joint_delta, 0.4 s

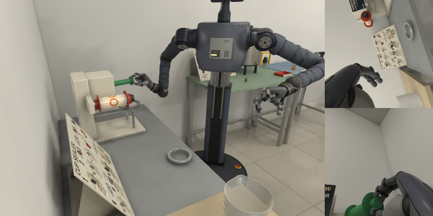R joints -58 33 4 116 -100 -98 160, 205 -518 240, 72 -69 3, -34 -33 88, 15, tips 15 32 124, 23 63 124, 6 62 126, -10 43 56, -22 42 51. L joints -10 66 -13 126 70 -8 -84, 498 240 246, 94 -3 -35, -2 99 -12, 58, tips 15 -10 124, 24 -83 125, 7 -83 125, -10 -40 66, -21 -39 59. Torso joints 745. Base. Camera 1432 78 634, -87 -29 -40, -30 95 -2

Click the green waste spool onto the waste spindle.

R508495522501536506489485t500520493i499493498m499486494r500500500l500500500 L500500500500500500500501t500500500i500500500m500500500r500500500l499500500 B500500500
